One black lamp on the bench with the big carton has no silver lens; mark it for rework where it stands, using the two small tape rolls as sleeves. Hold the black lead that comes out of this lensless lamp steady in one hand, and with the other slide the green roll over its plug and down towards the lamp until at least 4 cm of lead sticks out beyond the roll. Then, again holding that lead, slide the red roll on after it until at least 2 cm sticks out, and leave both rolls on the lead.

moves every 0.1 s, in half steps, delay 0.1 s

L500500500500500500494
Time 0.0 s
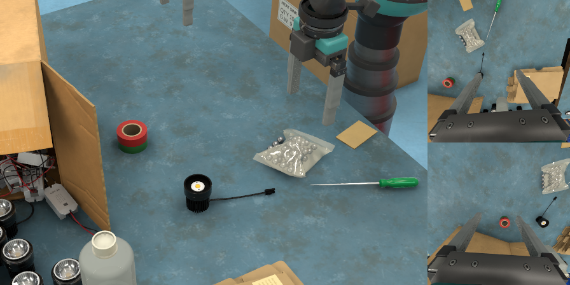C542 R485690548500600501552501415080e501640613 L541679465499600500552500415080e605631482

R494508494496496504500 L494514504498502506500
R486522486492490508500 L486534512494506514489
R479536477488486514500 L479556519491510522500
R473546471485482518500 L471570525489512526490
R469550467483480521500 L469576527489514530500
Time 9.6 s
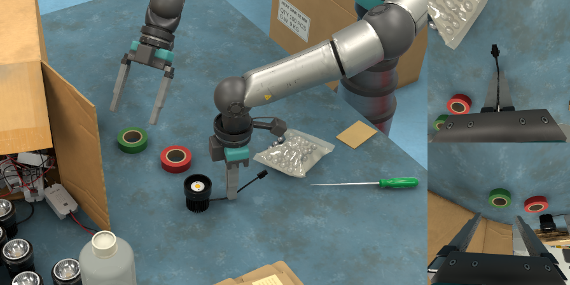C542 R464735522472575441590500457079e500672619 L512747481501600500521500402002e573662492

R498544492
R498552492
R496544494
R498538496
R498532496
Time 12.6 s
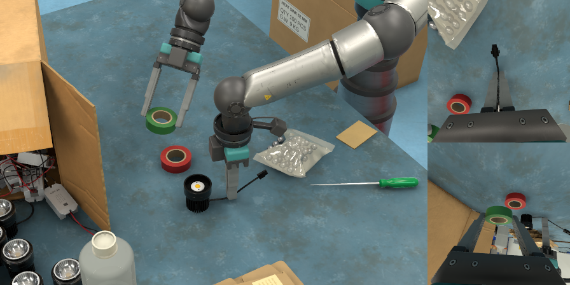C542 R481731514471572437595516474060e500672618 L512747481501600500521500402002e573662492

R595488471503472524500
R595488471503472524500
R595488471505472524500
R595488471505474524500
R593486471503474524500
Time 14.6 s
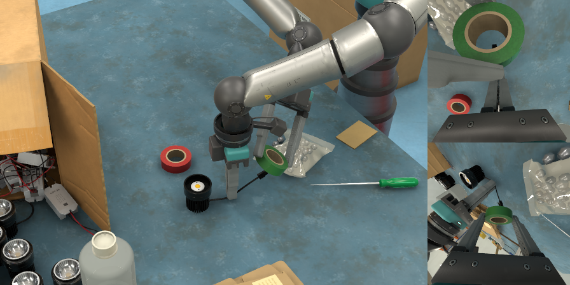C542 R531731485474564427582554519060e513674585 L512747481501600500521500402002e573662492

R484526494
R486524496498502498500
R488522498498504494500
R490522498498506494500
R492520496498508494500
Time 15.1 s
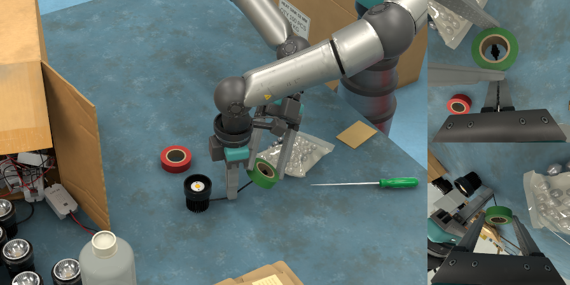C542 R527737484475564427583553517060e515678585 L512747481501600500521500402002e573662492

R496518496496508494500
R496516498496506494500
R496508500498504496500
R498502500
hold
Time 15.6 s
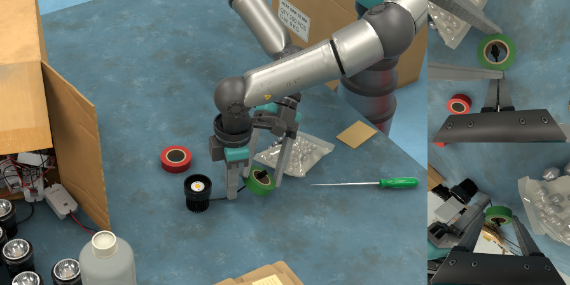C542 R526741483474563427586549511060e516682586 L512747481501600500521500402002e573662492

hold
R500500500
hold
L500500500500500500514
hold
hold
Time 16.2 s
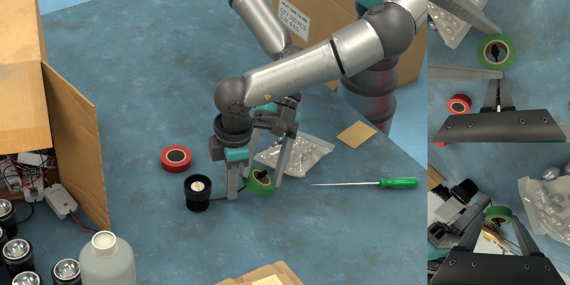C542 R526741483474563427586549511060e516682586 L512747481501600500521500402008e573662492

hold
L498496500500500500508
L496492498
L484492496
L470496495
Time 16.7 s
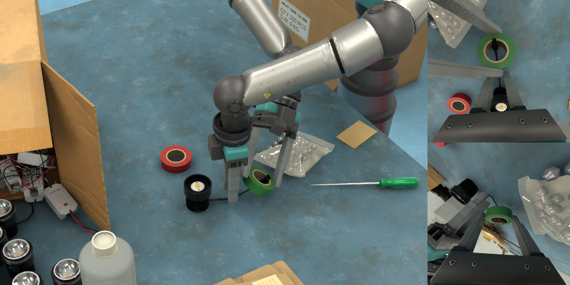C542 R526741483474563427586549511060e516682586 L511746481501600500521500402024e573661492

L468504495500500500503
L474510495
L484514496
L490516498
L496514498498500502500
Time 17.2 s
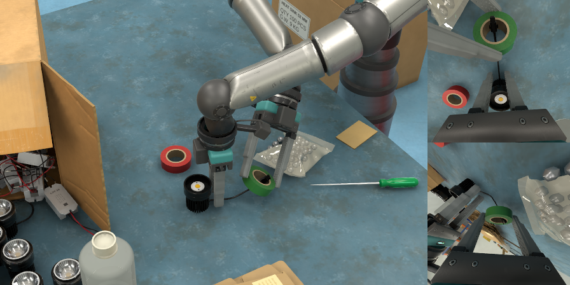C542 R526741483474563427586549511060e516682586 L505748480501600500521500402027e565666500

hold
L500502498
hold
L500500500500500500473
hold
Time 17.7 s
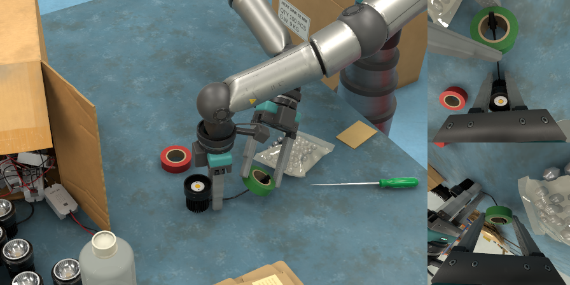C542 R526741483474563427586549511060e516682586 L504750480500600500521500402027e565668501

hold
hold
hold
hold
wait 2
R496502500498506494500
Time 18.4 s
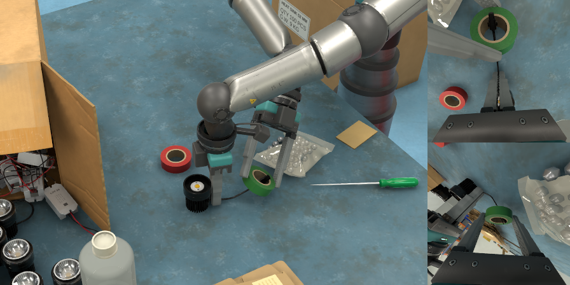C542 R526741483474563427586549511060e516682586 L504749480500600500521500402003e565668501

R492504498498512490500
R488504498498516488500
R490504498496516486500
R490506498496516486500
R488506498496516486500
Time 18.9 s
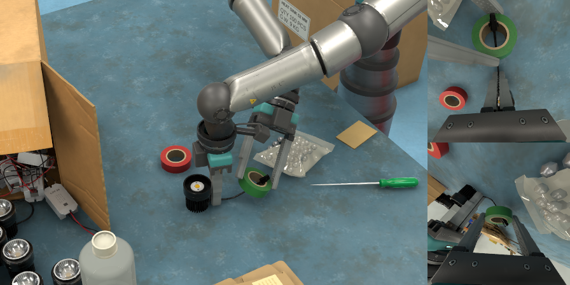C542 R524742483472564429591541501060e517684586 L504749480500600500522500402003e565668501

R490506498496516486500
R490506498496518486500
R488504498496518486500
R488506498496518486500
R490506498498518486500
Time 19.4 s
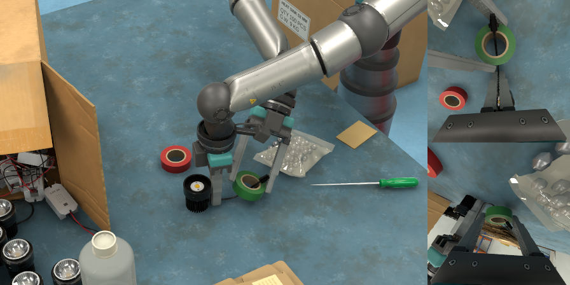C542 R521744482469565431594529485060e519687586 L504749480500600500522500402003e565668501

R490506498500518486500
R490506498500518486500
R488506500500518486500
R490506498500518488500
R488506498500518488500
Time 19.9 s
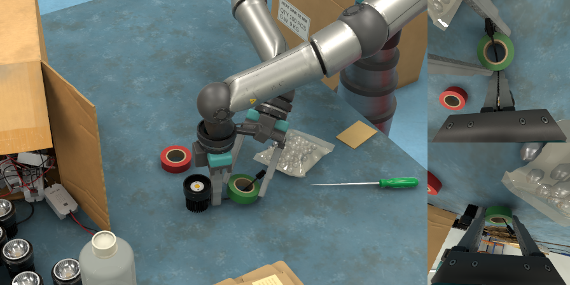C542 R518745482466569436593516468060e521689584 L504749480500600500522500402003e565668501

R490506498500516488500
R490506498498516488500
R492508500500512490500
R494510500500506494500
hold
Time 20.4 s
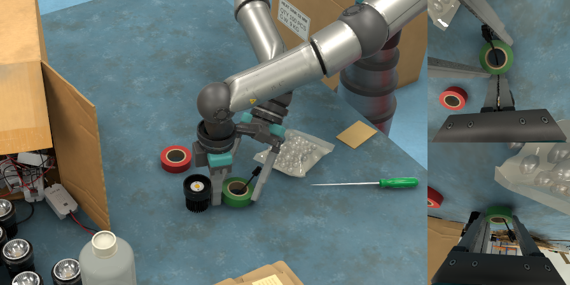C542 R515747482465572440589506454060e524689582 L504749480500600500521500402003e565668501

hold
hold
hold
R498500500500500500511
hold
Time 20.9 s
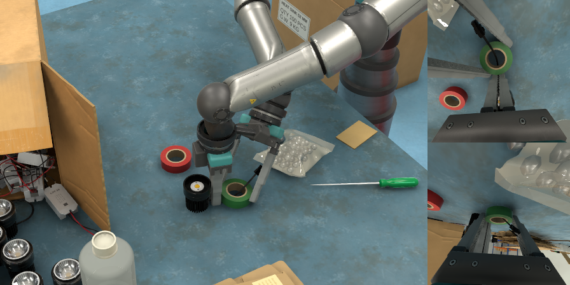C542 R515748482465572441588505454060e524690582 L504749480500600500521500402003e565668501

hold
R500500500
R502498500
R506486510
R511470520
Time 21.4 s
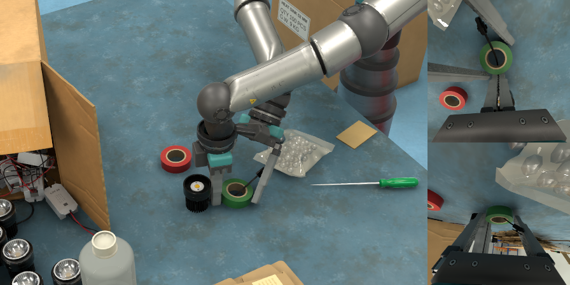C542 R515748482465572441588505454071e524690582 L504749480500600500522500402003e565668501

R511460526
R509460528e477494525
R497468526500496500500e475494529
R481480527502492498503e473492531
R457488531502490496500e465486541
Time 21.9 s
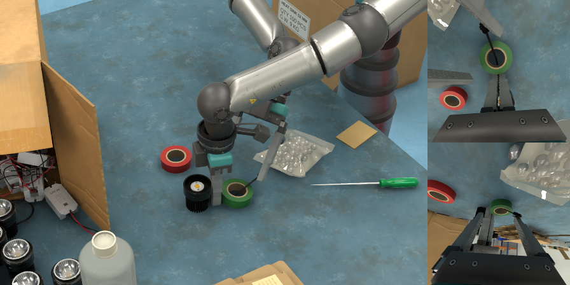C542 R516739488465572440589505455071e518688588 L504749480500600500522500402003e565668501

R441494540502486496504
R429494544500484496500
R425492546502482496500
R423492548502482496500
R427494546502482496503
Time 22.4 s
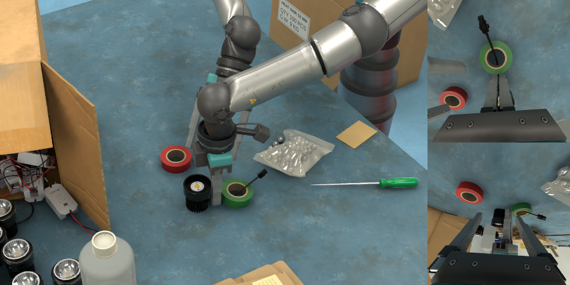C542 R500736499476574437594503467077e507682603 L504749480500600500522500402003e565668501

R439496540502484496500
R455494527500488498500
R474496515
hold
R500500500
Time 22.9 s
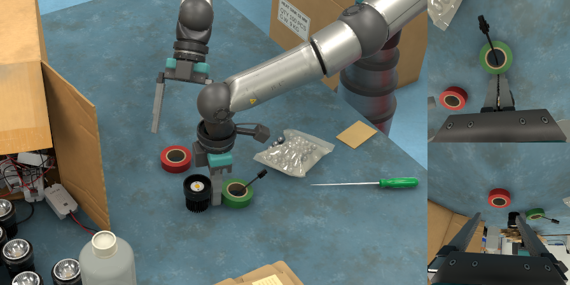C542 R486735508486575435598500478080e502676612 L504749480500600500522500402003e565668501

hold
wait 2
R502502500
hold
R502502500
hold
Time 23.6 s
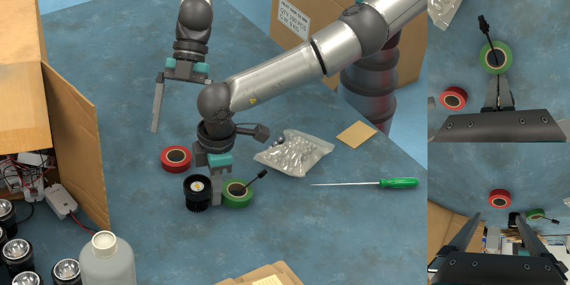C542 R486735508486575436598500478080e502677612 L504749480500600500521500402003e565668501

hold
hold
R498522494
R498542490
R498550490
R498544492
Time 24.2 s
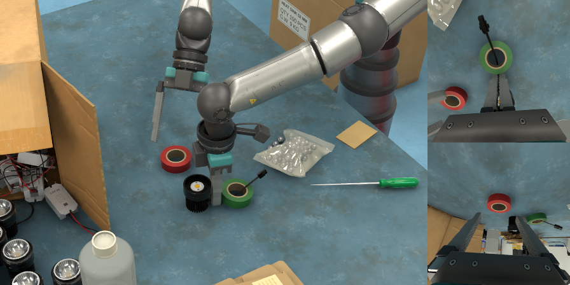C542 R486741507486575436598500478080e504679610 L504749480500600500522500402003e565668501

R498540494
R500534494
R498520496
hold
R500500502
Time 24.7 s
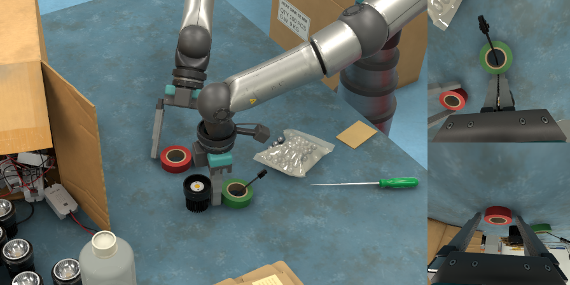C542 R486750505486575436598500479080e506683607 L504749480500600500522500402003e565668501

R500500502500500500460
R500500500500500500460
R500500500500500500460
R500498500500500500460
R500500500500500500460
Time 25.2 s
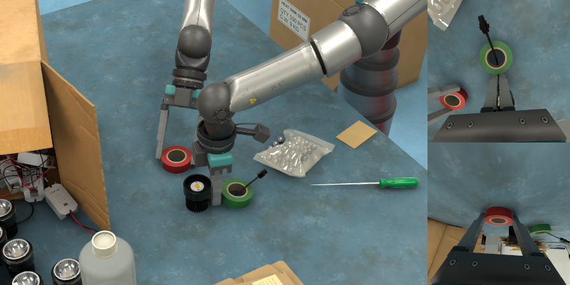C542 R486750505486575436598500479060e506683607 L504749480500600500521500402003e565668501

R500500500500500500490
R500500500500500500490
R500500500500500500490
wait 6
R498498500
hold
hold
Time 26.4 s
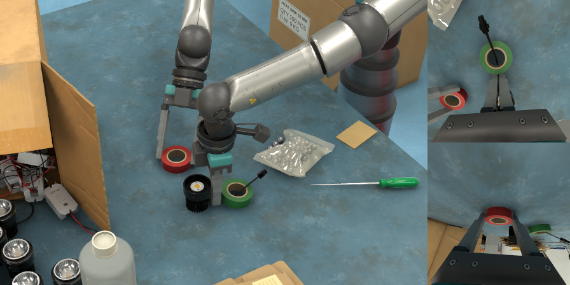C542 R486750505486575436598500479059e506683607 L504749480500600500522500402003e565668501

hold
R500470500
R502440500
R508430500502498502500
R518440499502494506500
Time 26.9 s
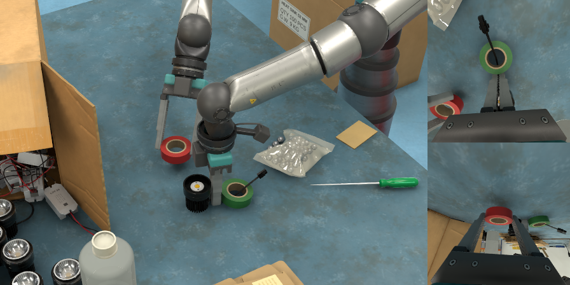C542 R486741505485575436598500479059e505680608 L504749480500600500522500402003e565668501

R530458499500490512500
R542476499501486518500
R556486496501482524500
R568488496501480528500
R574488496501478528500
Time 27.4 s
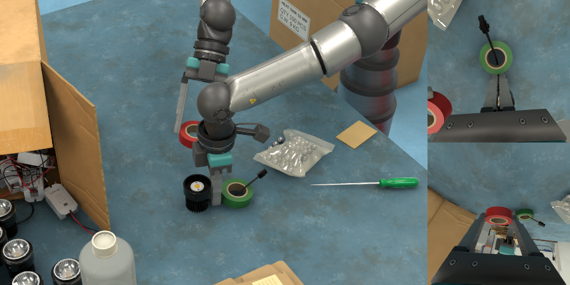C542 R497732505481573434598517491059e503676610 L504749480500600500522500402003e565668501

R574490496501478528500
R572490496501478530500
R572490498501478530500
R572488496501476528500
R568488494503478528500
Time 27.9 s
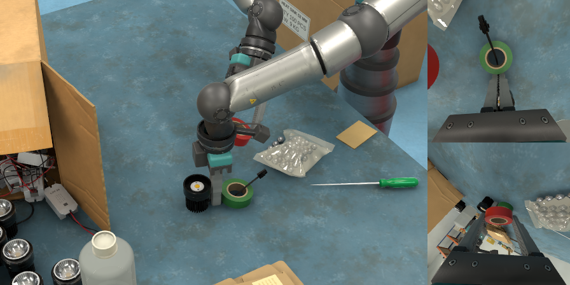C542 R517729504476567430590543511059e504677607 L504749480500600500522500402003e565668501

R560492490503482524500
R549496482501486518500e511488460
R537504463500490512500e516482447
R528512445500494508500e526478433 L500500500
R522516439e530488437
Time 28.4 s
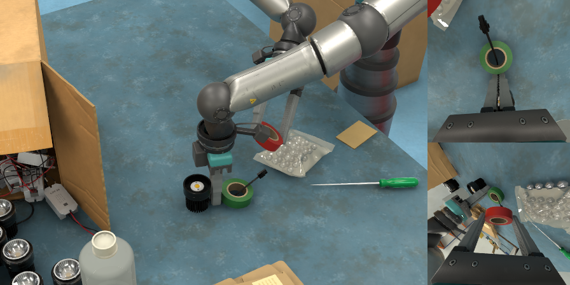C542 R530728498474564427578558523059e507675597 L504749480500600500522500402003e565668501

R514514448e528494449
R507508470e517492469
R502502490
hold
hold
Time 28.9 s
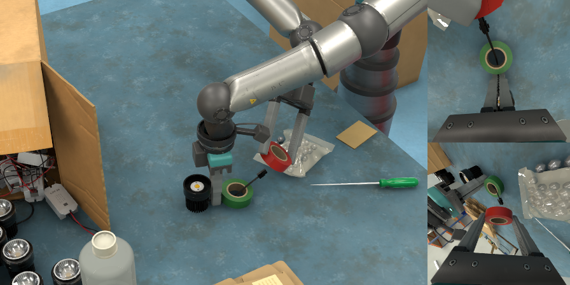C542 R533731489474563427578559524059e513672585 L504749480500600500522500402003e565668501

hold
R492512496
R486526492500502498500
R484524492498504496500
R486514492498506494500
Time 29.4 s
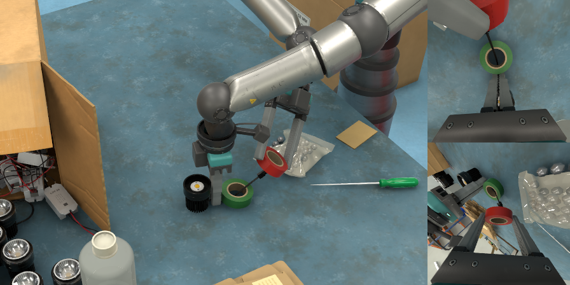C542 R531734487474564427578558523059e513674585 L504749480500600500522500402003e565668501

R486510494498508494500
R490508496496508492500
R490506496496508492500
R488506496496508492500
R490508496498508494500
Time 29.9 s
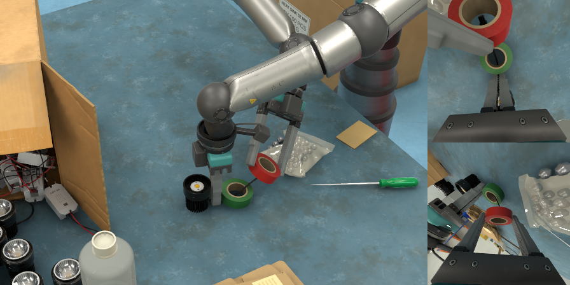C542 R528737486473563427583553515059e514677586 L504749480500600500522500402003e565668501

R488508496498508494500
R490506494496508492500
R488506494496508492500
R488506496496508492500
R490506496498508492500
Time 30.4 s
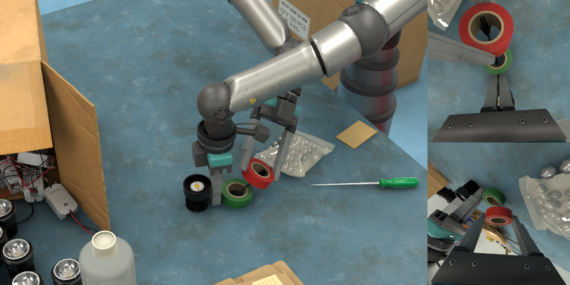C542 R525739485472563427588547507059e515680587 L504749480500600500521500402003e565668501

R490506496498510492500
R490504496496510490500
R490502496496514488500
R490502496496516486500
R492502496498516486500
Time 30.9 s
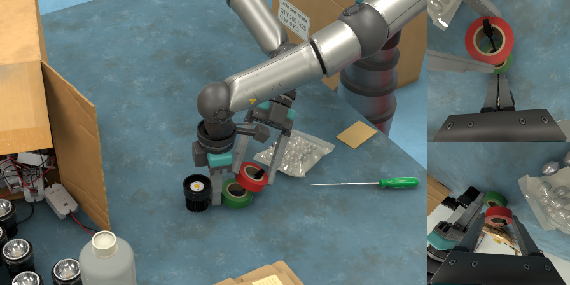C542 R522740484470563428592539496059e516682587 L504749480500600500522500402003e565668501

R490502498498518486500
R490502498496518484500
R492502496496516484500
R490504496498516486500
R490504496498518486500
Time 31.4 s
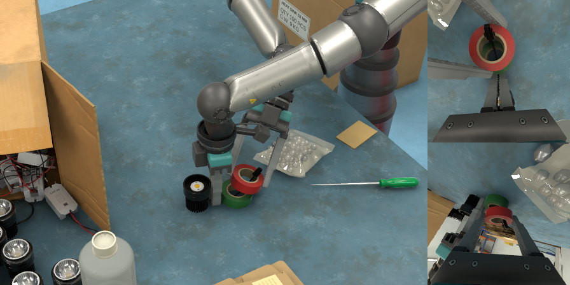C542 R519741483468565431595525480059e517685586 L504749480500600500522500402003e565668501

R490504496500518486500
R492504496500518486500
R492504496500518488500
R490506498500518488500
R490506498500518486500
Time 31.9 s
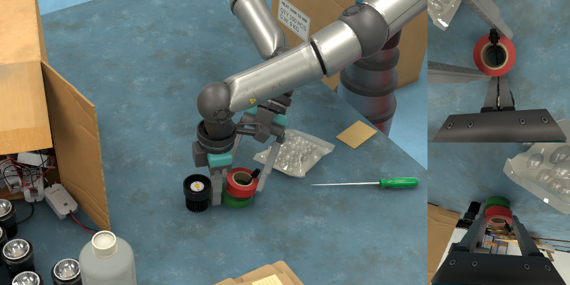C542 R517742482465569437592513464059e520686584 L504749480500600500522500402003e565668501

R492506496500516488500
R492506496500512492500
R494510498500506494500
hold
hold
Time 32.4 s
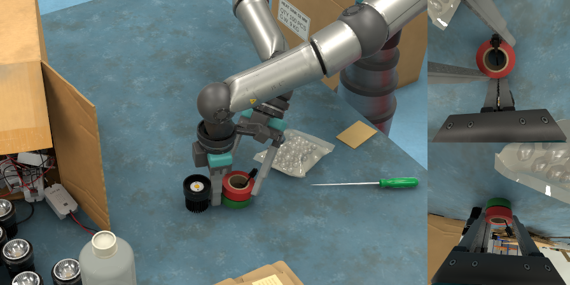C542 R515744481465572440588505454059e522687582 L504749480500600499522500402003e565668501

R498500500500500500500
hold
hold
hold
hold
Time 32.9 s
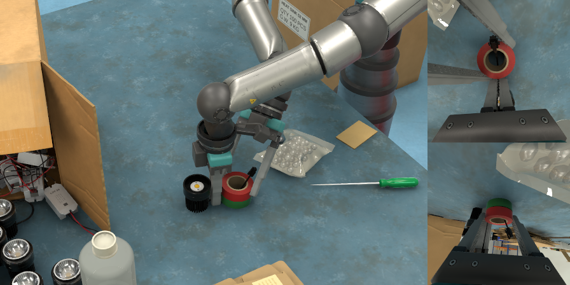C542 R515744481465572440588505454059e522687582 L504749480500600500522500402003e565668501

L500500500500500500510
hold
hold
R502500498500500500500
L500490504
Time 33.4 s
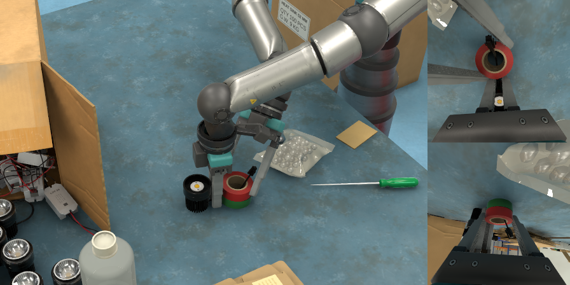C542 R515744482464572441588505453059e522687582 L504749479499600499522500402012e565668501

L500472504
L500454502
L500444500
L506446494
L517456481e517468477
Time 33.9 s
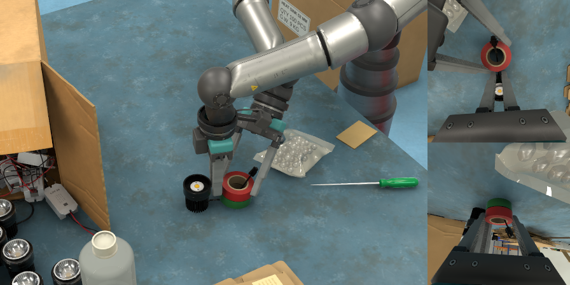C542 R515744481464572441588505453059e523687582 L505740479499600499521499402013e567662497

R496500498 L531460465e529470471
R488498496e500498502 L547456451e541468467
R484498496e502500500 L548456446502500500500
R484502496 L541466455
R488502496 L527478471
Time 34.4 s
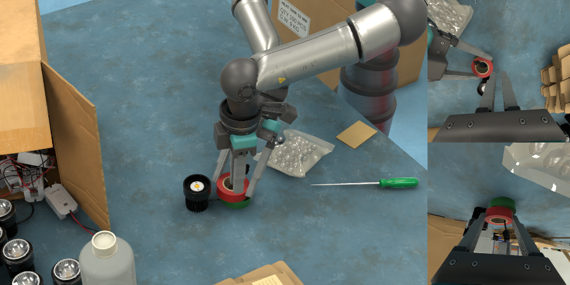C542 R512744481465572441588505453059e523687582 L515728468499600500522500402013e576653489

R494500498 L514490488
hold
hold
hold
hold
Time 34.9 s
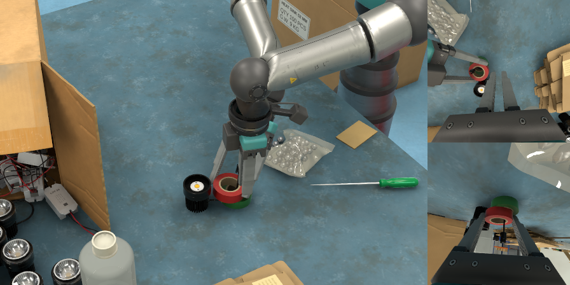C542 R511744480465572441588505453059e523687581 L517726466500600500521500402013e580652487

hold
R500500500500500500512
hold
hold
hold
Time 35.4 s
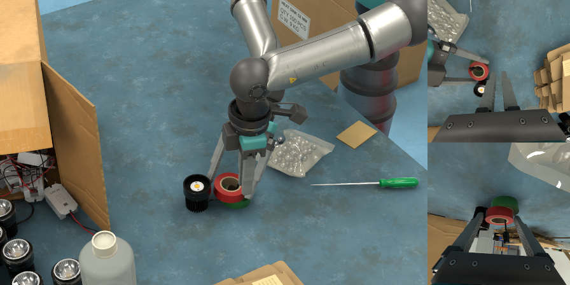C542 R511744480465572441588505453071e523687581 L517726466500600500521500402013e580652487

R502498502
R506482512
R513460524
R521438535500500500503
R527424543500500500506
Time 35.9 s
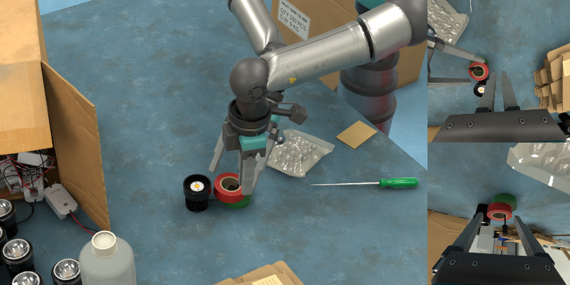C542 R513738484465572441588505453071e520685584 L517726466500600500521500402013e580652487

R527416545
R525416543502500500503
R521428535
R517446525e486484510
R508472514500500500500e494496506
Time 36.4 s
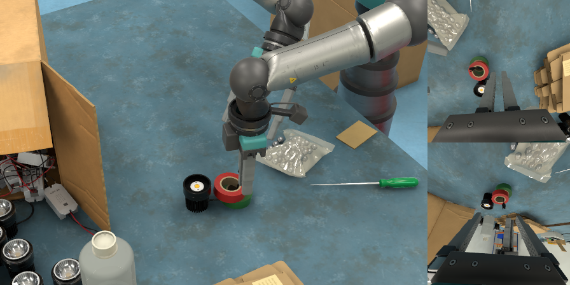C542 R520717495464572441588505454080e511677590 L517726466500600500521500402013e580652487

R502492504
hold
hold
hold
hold
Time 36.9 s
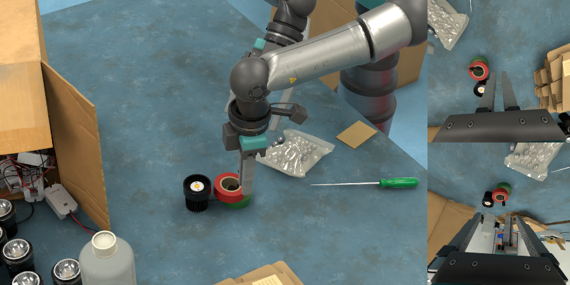C542 R520715496464572441588505454080e510676591 L517726466500600500521500402013e580652487

hold
hold
hold
hold
hold
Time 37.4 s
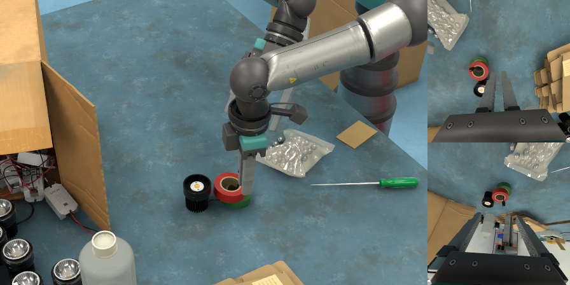C542 R520715496464572441588505454080e510676591 L517726466500600500521500402013e580652487

done
